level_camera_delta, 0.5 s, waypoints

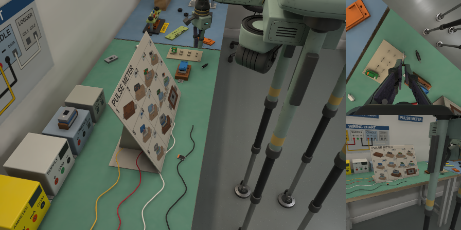R 126 697 1236, -1 100 0, 44 1 -90, 6. Base. Camera 1550, 1 68 73, 100 -1 0

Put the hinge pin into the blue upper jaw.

R498500464500384499495 B500500500
